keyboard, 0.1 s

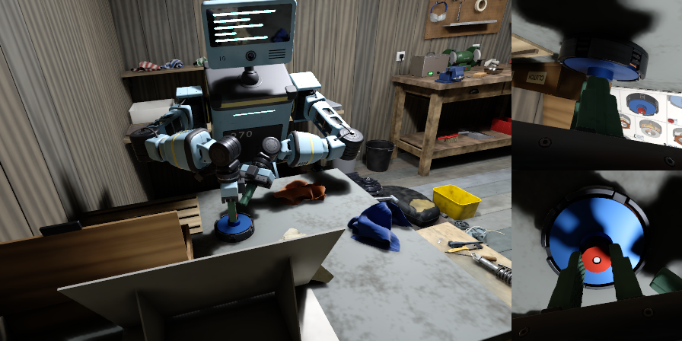R -103 499 778, 0 100 0, -8 0 100, 27. L -72 494 842, -45 58 -68, 84 2 -54, 0. Base. Camera 558, -3 42 91, 100 7 0

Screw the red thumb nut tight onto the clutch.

R> x27 L> f2 s2
